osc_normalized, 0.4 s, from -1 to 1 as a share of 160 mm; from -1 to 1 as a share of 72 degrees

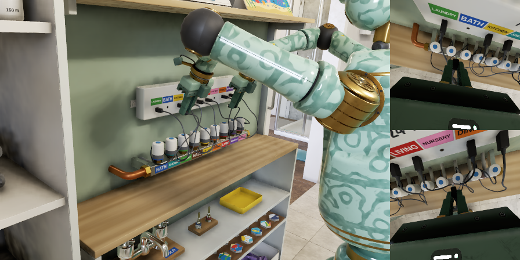R 570 -104 244, 37 1 -93, 1 -100 0, 11. L 571 169 264, 42 1 -91, 3 -100 0, 13. Base. Camera -116 923 515, 62 -73 -30, -75 -66 5

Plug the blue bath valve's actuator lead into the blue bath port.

[0.247, 0.018, 0.104, 0.000, 0.000, 0.000, 0.90, 0.220, -0.048, 0.000, 0.004, -0.002, -0.012, 0.87, 0.000, 0.000, 0.000]
